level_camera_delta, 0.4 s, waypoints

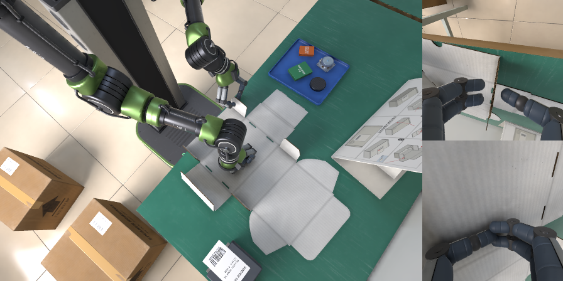R 36 843 213, 42 89 17, 64 -42 64, 0, tips 0 -4 127, 12 5 128, -12 4 130. L 4 796 416, 21 85 -49, 69 23 68, 22, tips 0 20 129, 12 -19 131, -12 -19 130. Base. Camera 846, -10 94 32, 99 11 0

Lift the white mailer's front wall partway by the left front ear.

R499509500500500500500t500506498i500496499m500494497 L501504498500500500493t500497499i500504499m500504500 B499500500
